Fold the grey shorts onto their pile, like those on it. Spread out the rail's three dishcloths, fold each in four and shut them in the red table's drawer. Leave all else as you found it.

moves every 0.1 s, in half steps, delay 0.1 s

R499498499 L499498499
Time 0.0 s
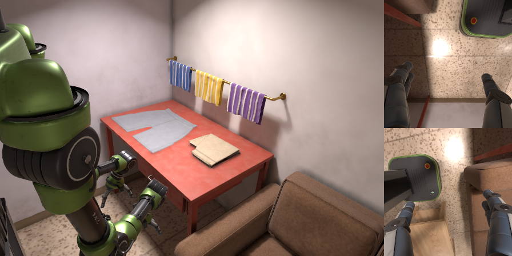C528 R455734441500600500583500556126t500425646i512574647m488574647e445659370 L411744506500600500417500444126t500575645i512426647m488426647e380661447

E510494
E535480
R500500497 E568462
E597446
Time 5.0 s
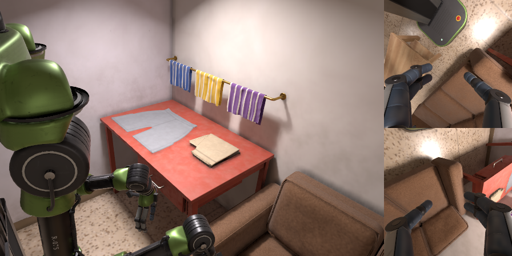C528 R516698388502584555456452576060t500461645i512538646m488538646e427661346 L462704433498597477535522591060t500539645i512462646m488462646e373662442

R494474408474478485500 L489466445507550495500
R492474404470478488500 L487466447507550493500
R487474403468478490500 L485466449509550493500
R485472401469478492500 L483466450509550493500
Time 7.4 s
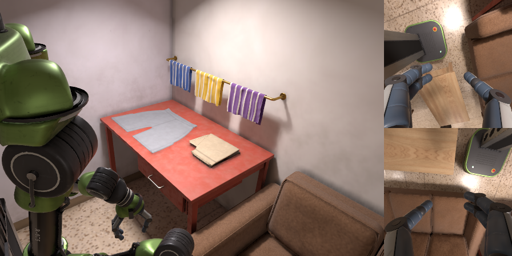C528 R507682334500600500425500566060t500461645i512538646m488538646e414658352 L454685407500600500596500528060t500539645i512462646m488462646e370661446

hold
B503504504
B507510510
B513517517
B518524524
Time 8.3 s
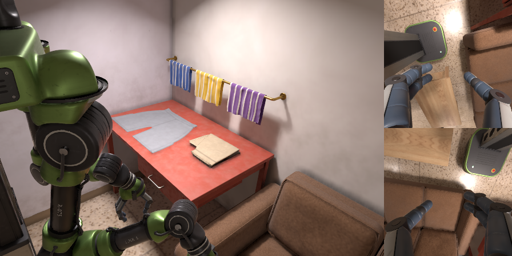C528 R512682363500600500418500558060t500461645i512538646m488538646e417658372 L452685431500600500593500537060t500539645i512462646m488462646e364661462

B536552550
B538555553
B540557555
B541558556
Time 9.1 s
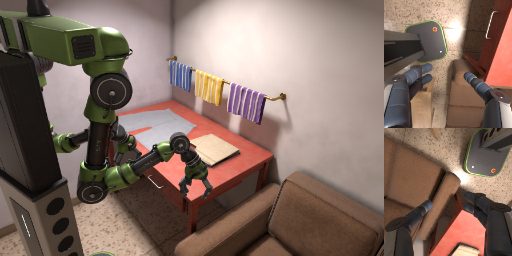C528 R507683459500600500405500530060t500461645i512538646m488538646e414658438 L430685505500600500577500564060t500539645i512462646m488462646e336661506

B534549548
B531544543
B528539538
B524533532
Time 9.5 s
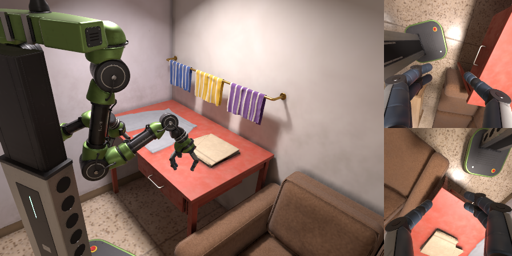C528 R494682501500600500401500516060t500461645i512538646m488538646e406658466 L411685535500600500567500574060t500539645i512462646m488462646e319661523

B519526526
B514519519
B509512512
hold
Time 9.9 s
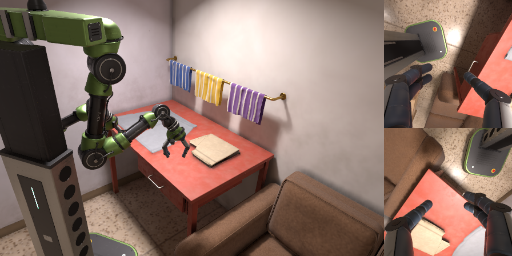C528 R485682523500600500400500508060t500461645i512538646m488538646e400658482 L399685551501600500560500580060t500539645i512462646m488462646e309661531

hold
hold
B500500500 E493502
E472508
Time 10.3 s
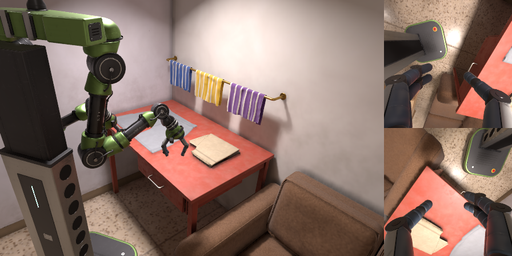C528 R484682525500600500400500507060t500461645i512538646m488538646e399658483 L398685552500600500560500580060t500539645i512462646m488462646e308661532

E442516
E408524
E380531
E360536
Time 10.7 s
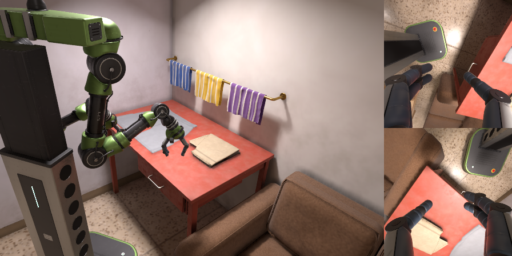C528 R484682525500600500400500507060t500461645i512538646m488538646e399658483 L398685552500600500560500580060t500539645i512462646m488462646e308661532

E353538
E358537
E375533
E403526
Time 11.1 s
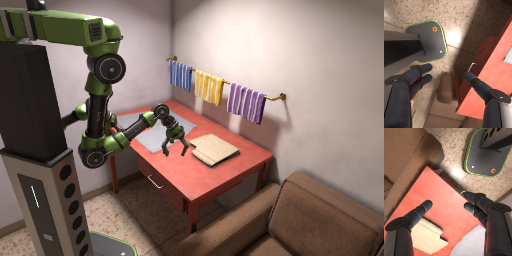C528 R484682525500600500400500507060t500461645i512538646m488538646e399658483 L398685552500600500560500580060t500539645i512462646m488462646e308661532

E439516
hold
hold
hold
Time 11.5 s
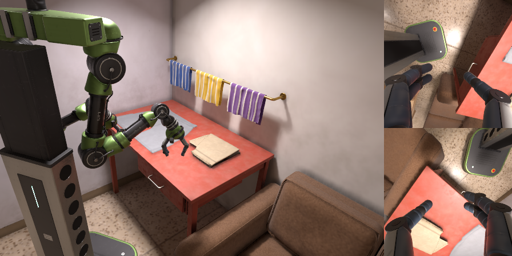C528 R484682525500600500400500507060t500461645i512538646m488538646e399658483 L398685552500600500560500580060t500539645i512462646m488462646e308661532

hold
hold
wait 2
B505499500
B513495500
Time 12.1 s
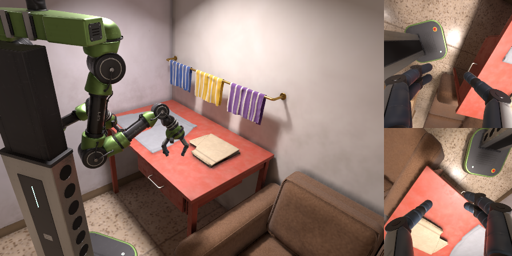C528 R484682525500600500400500507060t500461645i512538646m488538646e399658484 L398685552500600500560500580060t500539645i512462646m488462646e308661532

B525491500
B535486500
B545483500
B552480501
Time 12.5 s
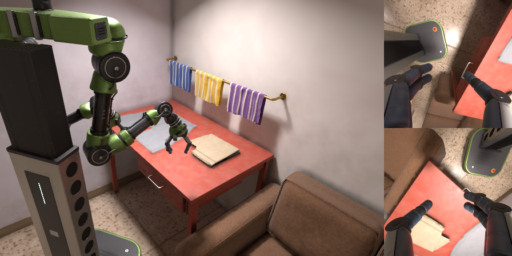C528 R490682532500600500400500507060t500461645i512538646m488538646e405658491 L404685559501600501560499580060t500539645i512462646m488462646e314661540

B557478501
B560476500
B561476500
B560477500
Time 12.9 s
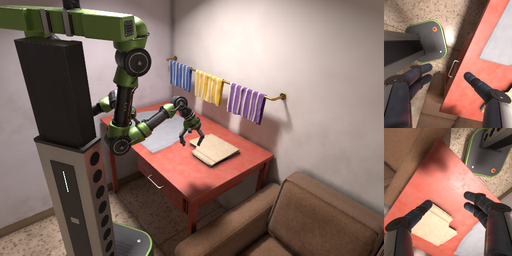C528 R507682553500600500400500507060t500461645i512538646m488538646e422658511 L421685579500600500560500580060t500539645i512462646m488462646e330661559

B557478500
B552480500
B544483500
B535487500
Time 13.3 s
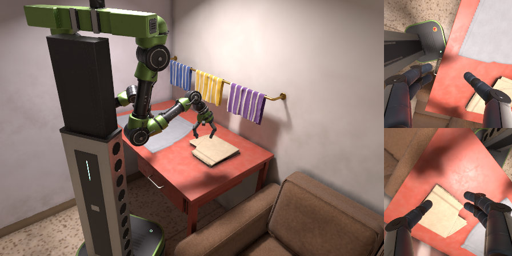C528 R524683573500600500400500507060t500461645i512538646m488538646e439658531 L438685600500600500560500580060t500539645i512462646m488462646e347661579

B525490500
B515494500
hold
hold
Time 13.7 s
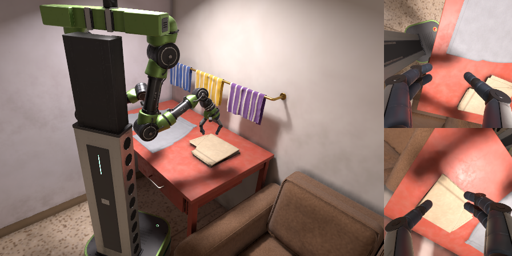C528 R532683583500600500400500507060t500461645i512538646m488538646e446658540 L446685609500600500560500580060t500539645i512462646m488462646e355661589

hold
hold
hold
hold
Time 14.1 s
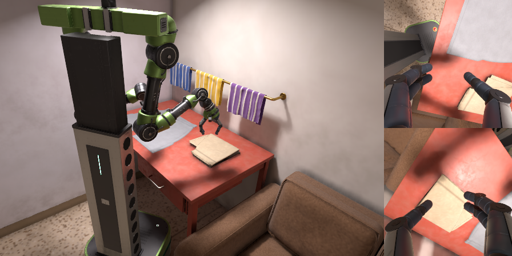C528 R531682582500600500400500507060t500461645i512538646m488538646e447658540 L445685609500600500560500580060t500539645i512462646m488462646e355661589

hold
hold
hold
R496498505500498500500 L499502498
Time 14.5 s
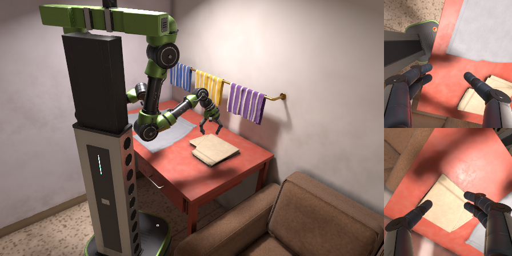C528 R532682582500600500400500507060t500461645i512538646m488538646e447658540 L446685609500600500560500580060t500539645i512462646m488462646e355661589

R496498515 L498504501
R494500529500494500500 L500508503
R491500539500492500500 L500510503
R488502551500490500500 L500516503
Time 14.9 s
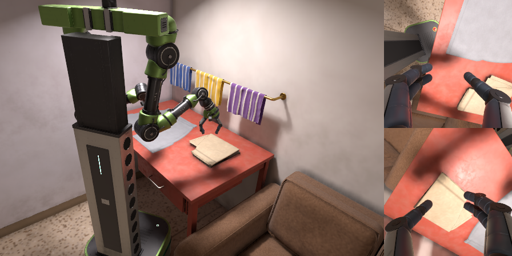C528 R531682585500600500400500505060t500461645i512538646m488538646e448659540 L446686609500600500560500580060t500539645i512462646m488462646e355661589

R486502559500488500500 L500518503
R484506573500484500500 L501524504
R482506585503482500500 L502526506
R479510594503480500500 L503528508
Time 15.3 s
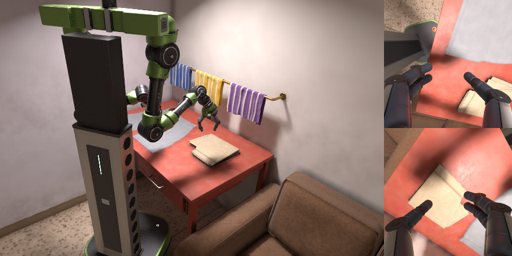C528 R529683595500600499400500498060t500461645i512538646m488538646e453660540 L446689610500600500560500580060t500539645i512462646m488462646e354661588

R479512600501480502500 L501530509
R478516602500478500500 L501532509
R478520602500478500500 L500532507
R479522600503478500500 L500532507
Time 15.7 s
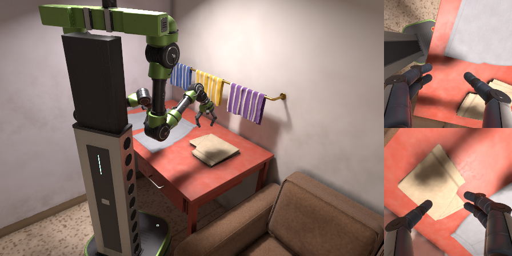C528 R526685612500600499401500485060t500461645i512538646m488538646e462661545 L447695612500600500560500580060t500539645i512462646m488462646e353661588

R477522598503478500500 L500532507
R477524598503478500500 L500534507
R477524598502478499500 L501534509
R479526597501478502500 L501532509
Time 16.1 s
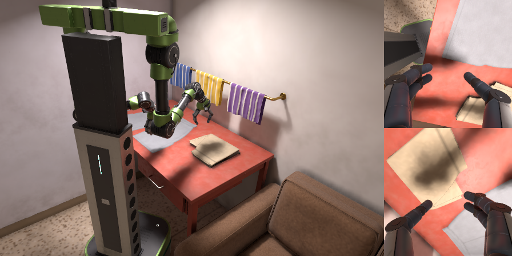C528 R522690631500600500404500472060t500461645i512538646m488538646e467662553 L447700613500600500560500580060t500539645i512462646m488462646e352661588

R478528595501478502500 L501532509
R478530592501478502500 L502532506
R478530592502478499500 L502532506
R477530591502478499500 L502532506
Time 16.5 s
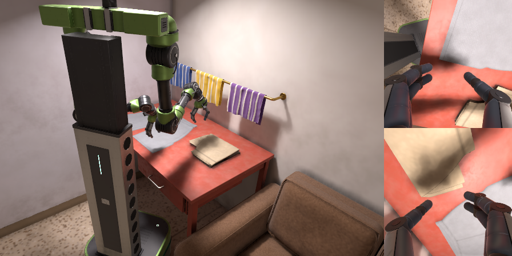C528 R519695648500600499409499459060t500461645i512538646m488538646e472661564 L448707615500600500560500580060t500539645i512462646m488462646e352661588

R477530591503480500500 L500532507
R479534590503482500500 L500532507
R479538590503484500500 L501532509
R479544587502484499500 L501532509
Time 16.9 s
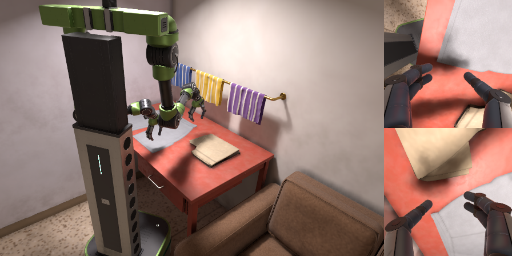C528 R515701664500600499414500448060t500461645i512538646m488538646e474659574 L448712617500600500560500580060t500539645i512462646m488462646e353661587

R478548585502484499500 L501532509
R478552582502484499500 L502532506
R478556582503484500500 L502532506
R479556577501486502500 L502530506
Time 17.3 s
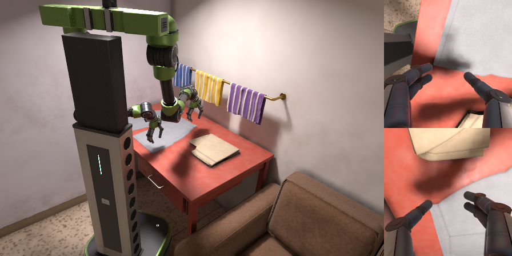C528 R511710680500600499420500440060t500461645i512538646m488538646e476655586 L449718618500600500560500580060t500539645i512462646m488462646e353661587

R481556573501486502500 L502528506
R483550565502488499500 L502526506
R486546555502490499500 L501522504500498500500
R487538544503492500500 L501518504
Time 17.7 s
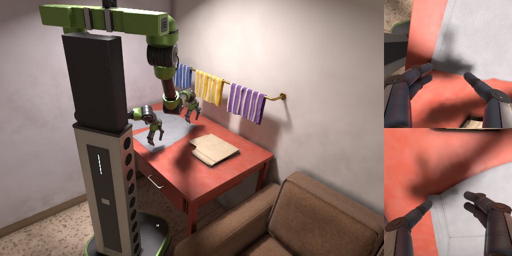C528 R508721695500600499426500433060t500461645i512538646m488538646e477648602 L449724620500600500560500580060t500539645i512462646m488462646e355661587

R489530535503492500500 L500514503
R492522526 L501510502
R493514517502496499500 L500508500
R496508508
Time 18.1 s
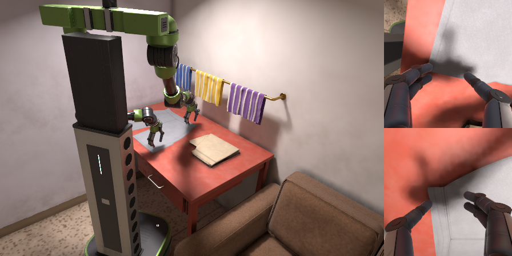C528 R506727702500600500429500430060t500461645i512538646m488538646e478643609 L449727621500600500559500581060t500539645i512462646m488462646e355661588

hold
hold
hold
L499500498
R502502499 L499502498
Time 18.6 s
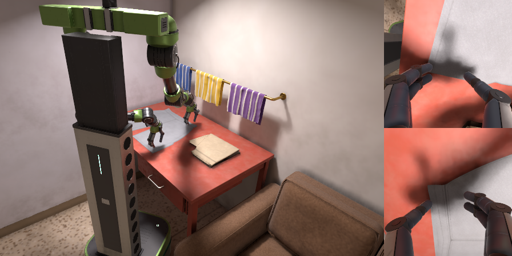C528 R506728702500600500429500429060t500461645i512538646m488538646e478643610 L449727621500600500559500581060t500539645i512462646m488462646e355661588

R502506499 L499506498
R500510497 L502510499
R499512496 L502514499
R501514494 L500516497
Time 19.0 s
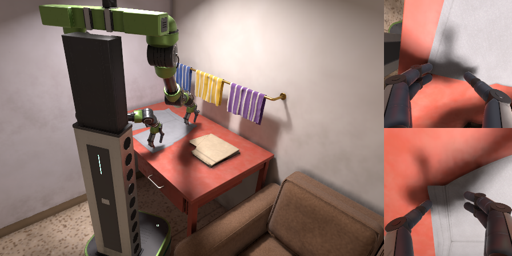C528 R506729702500600500429500429060t500461645i512538646m488538646e478642610 L449729621500600500559500581060t500539645i512462646m488462646e355661588

R501516494 L500518497
R501518494 L500518497
R501518494 L500518497
R501518494 L500518497
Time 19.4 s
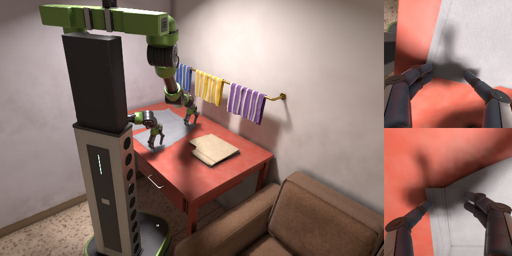C528 R506732702500600500429500429060t500461645i512538646m488538646e479641611 L450732621500600500559500581060t500539645i512462646m488462646e356661588

R502514496 L502516499
R500512497 L502514499
R500508497 L499510498
R499506496 L499506498
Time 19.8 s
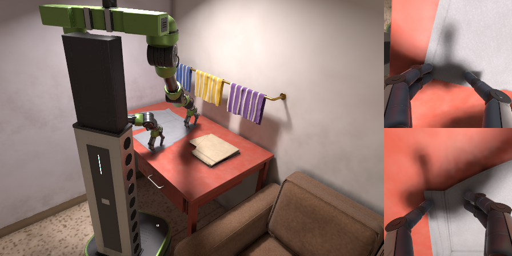C528 R507735701500600500429500429060t500461645i512538646m488538646e479640613 L450735621500600500559500581060t500539645i512462646m488462646e357661588

hold
hold
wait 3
R499498496
hold
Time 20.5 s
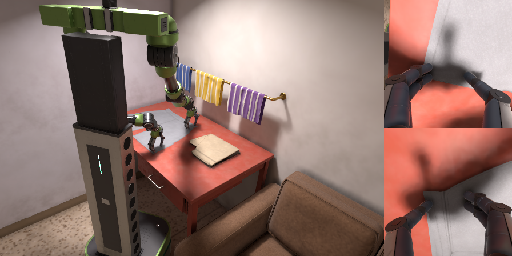C528 R507736701500600500429500429060t500461645i512538646m488538646e479639614 L450736621500600500559500581060t500539645i512462646m488462646e357661588

hold
hold
L499502498
R499500498
R499502498 L499504498
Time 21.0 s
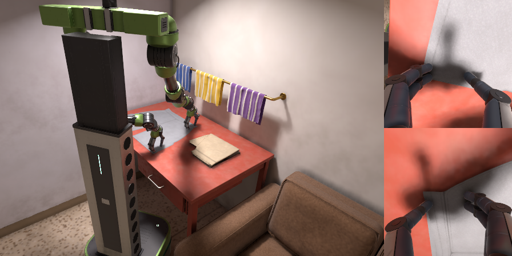C528 R507736701500600500429500429060t500461645i512538646m488538646e479639613 L450736621500600500559500581060t500539645i512462646m488462646e357661588

hold
hold
hold
R496500495t500503500i500498500m500498500 L500502500t500497500i500502500m500502500
Rt500509499i500493500m500493500 L501502502t500490499i500507500m500507500
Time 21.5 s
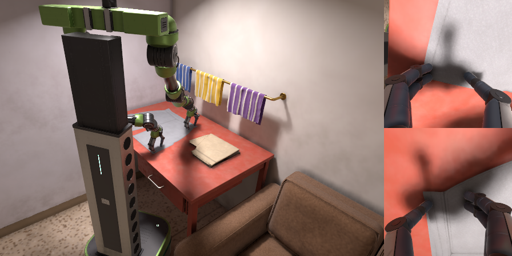C528 R507736701500600500429500429060t500461645i512538646m488538646e479639614 L450736620500600500559500581060t500539645i512462646m488462646e357661588

R495500494t500518496i500486498m500486498 L502502503t500482496i500514498m500514498
R495500494t500526493i500480496m500479496 L502502503t500474493i500521496m500521496
R494500492t500521494i500481496m500482496 L502502503t500479494i500519496m500518496
R495500494t500512497i500489498m500489498 L502500503t500489498i500511498m500511498
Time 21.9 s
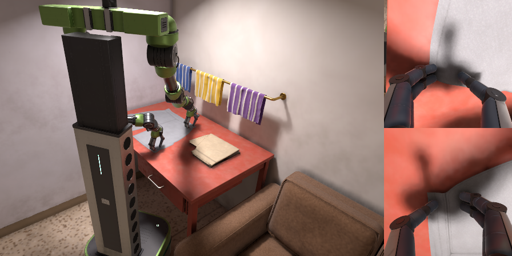C528 R506736700500600500429500429032t500477642i512526645m488526645e479640613 L450736621500600500559500581031t500523642i512474645m488474645e358661588

R495498494t500499502i500498501m500499501 L502500503t500501502i500501501m500501501
R495496494t500489505i500507503m500507503 L502498503t500511505i500493503m500493503
R495496494t500484506i500511504m500511504 L502498503t500516505i500489503m500489503
R495498494t500488504i500508503m500508503 L502498503t500511504i500492503m500492503
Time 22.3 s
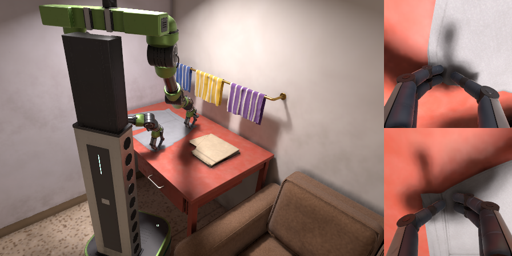C528 R505736700500600500429500429021t500482642i512520645m488520645e478642611 L451736622500600500559500581021t500518643i512480645m488481645e359661588

R495500494t500492502 L502500503t500506502i500494502m500494502
R495500494t500498501i500501500m500501500 L502502503i500498501m500498501
R495502494 L502502503t500496499i500503499m500503499
R495502494t500502500i500498500m500498500 L502502503t500491497i500507498m500508498
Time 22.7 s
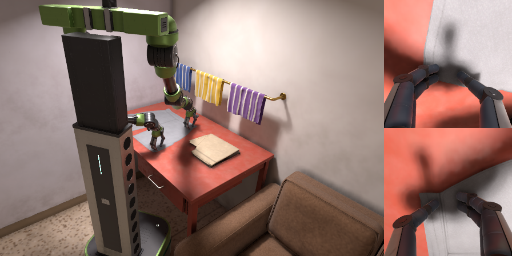C528 R505736699500600500429501429033t500474645i512524646m488524646e478642610 L452736623500600500559500581034t500526645i512475646m488475647e359661588

R492502493t500510497i500493498m500493498 L504502505t500484494i500513496m500514496
Rt500518494i500487497m500487497 Lt500480492i500517495m500517495
R494500492t500523491i500483494m500483494 L502500503t500483494i500515496m500514496
R494498492t500518492i500485495m500485495 L502500503m500510498
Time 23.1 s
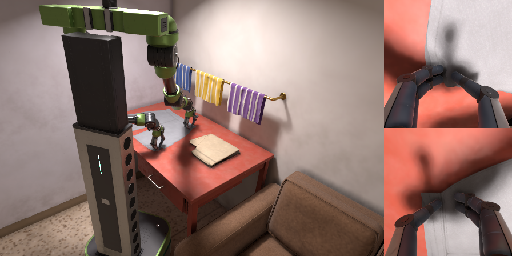C528 R504736698500600500429501429018t500483643i512518645m488518645e477643609 L452736624500600500559500581007t500511640i512486643m488487643e360662588

R494498492t500511496i500489497m500489497 L502498503t500496500i500506499
R494498495t500503501i500495500m500495500 L502498503t500498501i500504500m500504500
R495498496t500501502i500497501 L502500503t500499501i500503500m500503500
R495498494m500497500 L502500503t500498500i500504499
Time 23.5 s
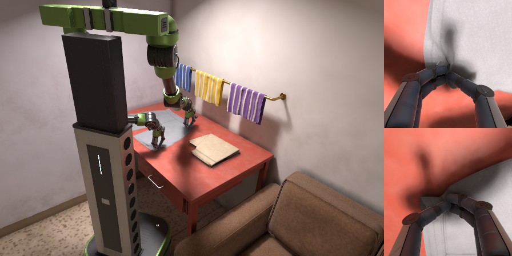C528 R503736697500600500429500429000t500496638i512506642m488507642e477644607 L453736624500600500559500581000t500506640i512490643m488492643e361662589

R495500494t500501501i500498500m500497500 L502500503t500498500i500504499
R495500494t500502500i500496499m500496499 L502500503t500495499i500506499m500505499
R495500494t500510495i500490496m500490496 L504500505t500488495i500512496m500511496
R496502491t500511494i500489495m500489495 L504500505t500487494i500513495m500513495
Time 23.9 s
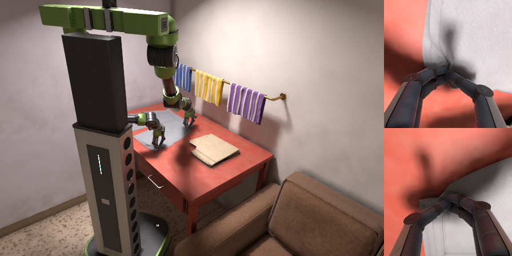C528 R502736697500600501429501429000t500496640i512506643m488506643e477645606 L453736625500600500559500581000t500506641i512491644m488492644e361662589

R496502491t500512494 L504500505t500486493i500514494m500513494
R494502492i500490496m500489496 L505500504m500513494
R496500495
Ri500490496m500489495 Li500514494
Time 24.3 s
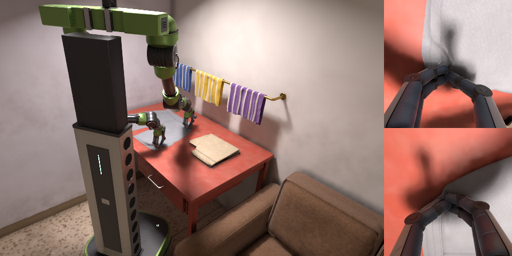C528 R502736696500600500429500429000t500497640i512504643m488505643e476646605 L454736626500600500559500581000t500505641i512491644m488493644e362662589

Rt500512494i500490495m500488494
Ri500489495 Lm500513494
Lt500486493
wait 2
R499498498 L497496500
R499494498 L497492500
R498486501 L497484502
